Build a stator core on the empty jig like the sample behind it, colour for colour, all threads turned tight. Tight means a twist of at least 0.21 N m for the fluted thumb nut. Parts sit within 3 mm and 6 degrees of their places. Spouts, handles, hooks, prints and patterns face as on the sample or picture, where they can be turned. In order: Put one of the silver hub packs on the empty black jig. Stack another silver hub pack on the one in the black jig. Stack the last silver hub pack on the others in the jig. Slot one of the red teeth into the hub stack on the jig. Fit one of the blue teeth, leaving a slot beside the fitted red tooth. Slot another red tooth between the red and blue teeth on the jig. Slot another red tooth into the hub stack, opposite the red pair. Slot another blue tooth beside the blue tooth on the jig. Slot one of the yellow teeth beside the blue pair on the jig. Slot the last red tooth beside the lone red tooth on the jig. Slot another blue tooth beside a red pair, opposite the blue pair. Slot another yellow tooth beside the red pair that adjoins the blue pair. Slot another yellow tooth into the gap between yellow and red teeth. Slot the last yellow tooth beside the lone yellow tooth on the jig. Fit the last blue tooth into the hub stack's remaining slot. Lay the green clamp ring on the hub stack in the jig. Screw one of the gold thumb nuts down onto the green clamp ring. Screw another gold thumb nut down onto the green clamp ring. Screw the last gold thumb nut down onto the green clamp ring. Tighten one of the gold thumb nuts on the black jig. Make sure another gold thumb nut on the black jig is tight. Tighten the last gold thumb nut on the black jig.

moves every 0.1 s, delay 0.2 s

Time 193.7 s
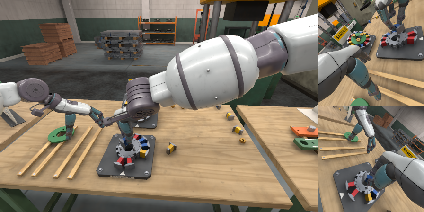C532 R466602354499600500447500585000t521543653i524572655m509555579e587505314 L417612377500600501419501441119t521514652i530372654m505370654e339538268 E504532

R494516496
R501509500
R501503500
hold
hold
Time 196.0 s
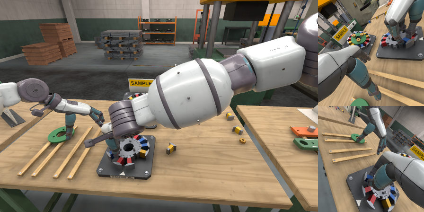C532 R456613349495600500447497585000t521544653i524572655m509555578e580514319 L417612377500600501419501441119t521514652i530372654m505370654e339539268 E504532

R500507500e500504501
R501506500e499504501
R500504500e498503501
Re499500500
hold
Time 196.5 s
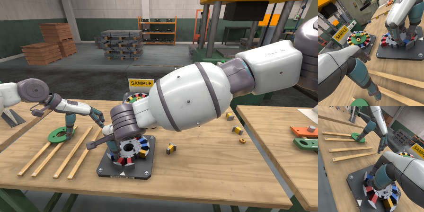C532 R457616349495600500447498585000t521544653i524572655m509555578e580516319 L418612377500600501419501441119t521514652i530372654m505370654e339539268 E504532

hold
hold
hold
Rt503518494i503481493
R500500500t500499500i500499500
Ri500501500
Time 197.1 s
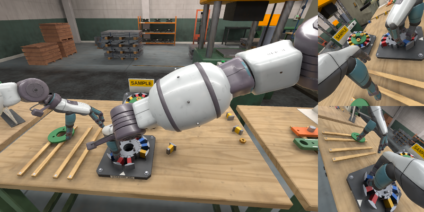C532 R456616349495600500447498585000t521544653i524572655m509555578e580516319 L417612377500600501419501441119t521514652i530372654m505370654e339538268 E504532

hold
Rt500500499
Rt500499500i500500499
Rt500495500i499504499m500500501
Rt500491500i499509499m500500502
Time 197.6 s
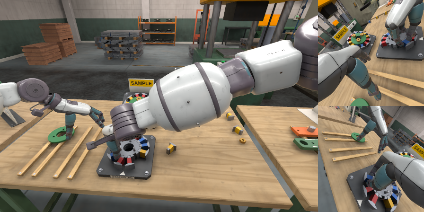C532 R456616349495600500447498585003t521542653i524574655m509555578e580516319 L417612377500600501419501441119t521514652i530372654m505370654e339539268 E504532

Rt500490500m500499509
Rt499490501i499504501m500499506
R501498499t499491501m500497506
R501495499t498491501i500499500m500498505
R501488499
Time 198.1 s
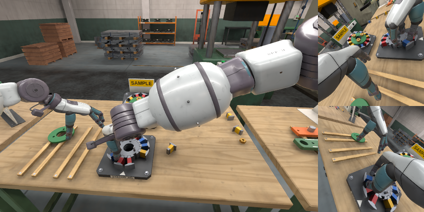C532 R456616349494600500447497585011t523537652i523583655m509554585e580516319 L418612377500600501419501441119t521514652i530372654m505370654e339539268 E504532

R502482499t497494502
R505481495499500497500t499500501m500501502
R510489489497500493500t500505500e496477494
R511499489496500493500t501506499m500501502e494480495
R508507495m500501502e497495499
